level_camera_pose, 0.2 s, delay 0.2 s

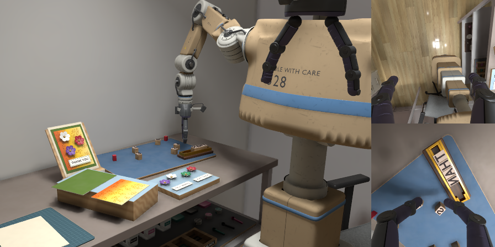R 5 440 1480, 0 100 -1, 7 -1 -100, 39, tips 0 -28 146, 0 27 147. L 191 75 581, 0 100 0, -68 0 73, 126, tips 0 75 146, 0 -74 147. Base. Camera 511, 1 25 97, 100 -2 0
R501610620500600499507499400039t500500500i500500500 L548519395500600500432500573126t500500500i500500500 B500500500

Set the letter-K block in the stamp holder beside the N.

R486610633500600500428500431039t500499500
